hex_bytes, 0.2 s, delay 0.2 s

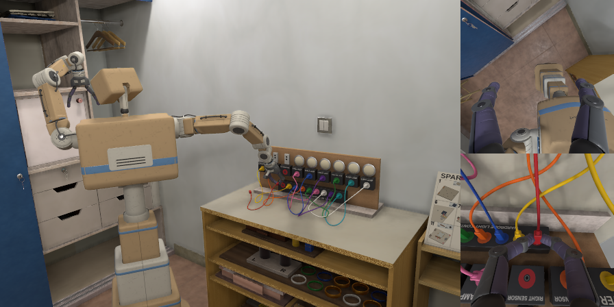R 238 641 1929, 33 86 40, -78 0 63, 6, tips 0 -11 145, 0 12 145. L -793 153 1938, -4 99 15, 95 -1 30, 126, tips 0 75 146, 0 -74 147. Base. Camera 741, -1 23 97, 100 5 0

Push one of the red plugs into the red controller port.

81C80482F800800800FFF8007808538008AD8948007FC800800800800000800800800800800800800800800
